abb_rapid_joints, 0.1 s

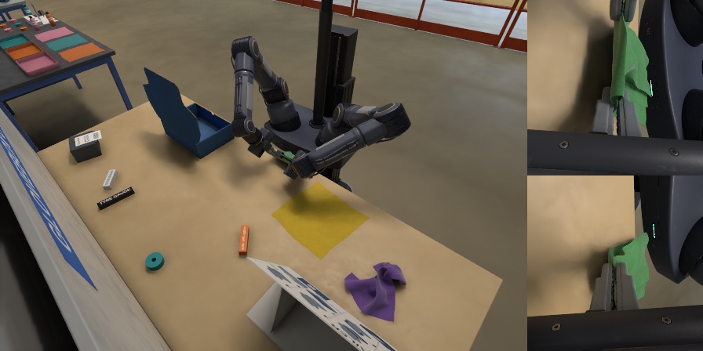R joints -30 43 -7 93 12 77 121, 348 11 844, -53 20 -82, -83 8 55, 2. L joints 39 45 49 106 -9 70 -64, 344 107 823, -48 -59 -64, -83 8 55, 4. Torso joints 390. Base. Camera 1095 649 1675, -52 -49 -70, -64 77 -6
T_ROB_R: MoveAbsJ [-29.7,42.8,-6.8,93.3,11.8,76.6,121.3], vmax, fine, tool0;
T_ROB_R: g_MoveTo 2.5;
T_ROB_L: MoveAbsJ [38.9,45.0,48.5,105.8,-8.9,70.1,-64.5], vmax, fine, tool0;
T_ROB_L: g_MoveTo 3.6;
Set_torso [390.3];
Set_base [0.0,0.0,0.0];

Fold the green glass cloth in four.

T_ROB_R: MoveAbsJ [-28.0,46.0,-7.0,88.3,11.9,80.4,120.7], vmax, fine, tool0;
T_ROB_R: g_MoveTo 0.0;
T_ROB_L: MoveAbsJ [36.4,48.0,47.0,100.9,-8.9,73.4,-63.2], vmax, fine, tool0;
T_ROB_L: g_MoveTo 5.8;
Set_base [0.0,0.1,0.0];
